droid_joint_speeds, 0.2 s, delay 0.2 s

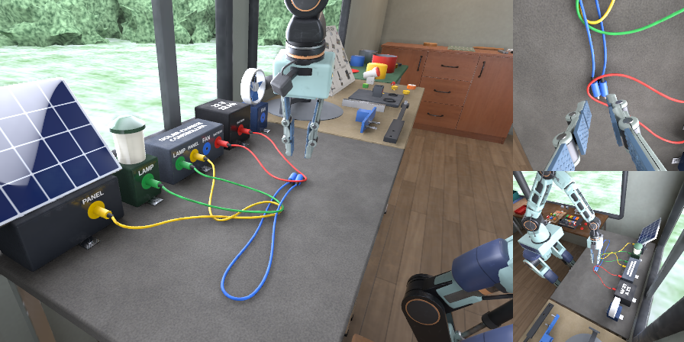R joints -33 33 -23 115 -3 34 93, 467 39 92, 5 -24 -97, 98 22 -1, 25. Torso joints 333. Base. Camera 261 608 338, 42 -79 -46, -87 -48 3

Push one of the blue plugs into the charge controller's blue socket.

[0.46, 0.03, 0.44, 0.00, -0.17, -0.30, -1.04, 0.84, 0.000, 0.000, 0.000, 0.00]
